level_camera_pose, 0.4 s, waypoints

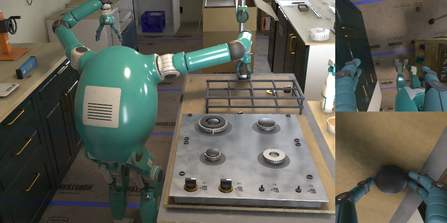R 392 840 2044, 0 100 0, -33 0 95, 76, tips 0 -47 145, 12 46 146, -12 46 146. L -382 637 2244, -1 100 0, 96 1 -29, 126, tips 0 75 145, 12 -74 147, -12 -74 147. Base. Camera 868, -2 45 89, 100 5 0
R598710761500600500467500595076t500500500i500500500m500500500 L405659811499600500596501471126t500500500i500500500m500500500 B500500500

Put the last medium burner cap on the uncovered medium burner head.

R598711761500600500467501595063t500505500i500494500m500494500
